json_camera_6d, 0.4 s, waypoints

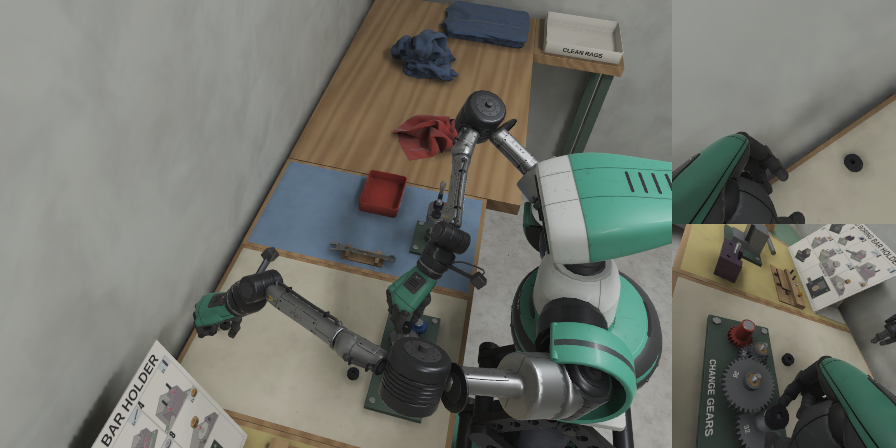R 156 218 1319, -4 70 71, -78 43 -46, 16, tips 15 25 124, 16 69 125, 7 43 71, -10 41 61, -22 39 57. L -241 219 1255, -5 72 70, 97 21 -15, 22, tips 15 -21 124, 15 -73 125, 6 -43 74, -10 -41 65, -21 -39 59. Base. Camera 1142, 4 -72 -70
{"right": {"position": [0.156, 0.218, 1.319], "rotation": [0.630, 0.569, -0.528, -0.775, 0.428, -0.464], "gripper": 0.016, "thumb": [0.015, 0.025, 0.124], "index": [0.016, 0.069, 0.125], "middle": [0.007, 0.043, 0.071], "ring": [-0.010, 0.041, 0.061], "little": [-0.022, 0.039, 0.057]}, "left": {"position": [-0.241, 0.219, 1.255], "rotation": [0.255, -0.665, 0.702, 0.966, 0.211, -0.150], "gripper": 0.022, "thumb": [0.015, -0.021, 0.124], "index": [0.015, -0.073, 0.125], "middle": [0.006, -0.043, 0.074], "ring": [-0.010, -0.041, 0.065], "little": [-0.021, -0.039, 0.059]}, "base": [0.000, 0.000, 0.000]}

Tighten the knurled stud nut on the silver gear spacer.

{"right": {"position": [0.154, 0.218, 1.319], "rotation": [0.961, 0.219, -0.171, -0.275, 0.669, -0.691], "gripper": 0.016, "thumb": [0.014, 0.025, 0.124], "index": [0.016, 0.068, 0.125], "middle": [0.007, 0.044, 0.074], "ring": [-0.010, 0.039, 0.064], "little": [-0.021, 0.039, 0.058]}, "left": {"position": [-0.241, 0.221, 1.254], "rotation": [0.255, -0.666, 0.701, 0.966, 0.211, -0.151], "gripper": 0.022, "thumb": [0.015, -0.021, 0.124], "index": [0.015, -0.072, 0.125], "middle": [0.006, -0.044, 0.074], "ring": [-0.010, -0.041, 0.065], "little": [-0.022, -0.040, 0.059]}, "base": [0.000, 0.000, 0.000]}
